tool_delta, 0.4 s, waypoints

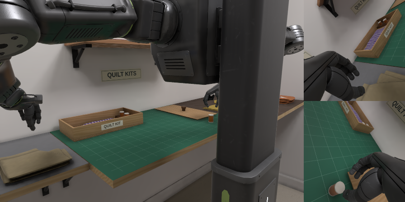R 323 240 1095, 0 100 0, -97 0 23, 31, tips 12 17 105, 20 61 106, 5 61 105, -8 34 56, -18 33 50. L -372 185 621, -6 96 29, 17 30 -94, 22, tips 13 -22 104, 18 -56 105, 3 -57 105, -10 -57 102, -24 -59 92. Base. Camera 336, 0 19 98, 100 2 0

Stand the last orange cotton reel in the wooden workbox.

R499500556500500500511t500495500i500505500m500505500r500500500l500500499 L500500500500500500501t500501500m500500500r500501500l500500500 B500500500
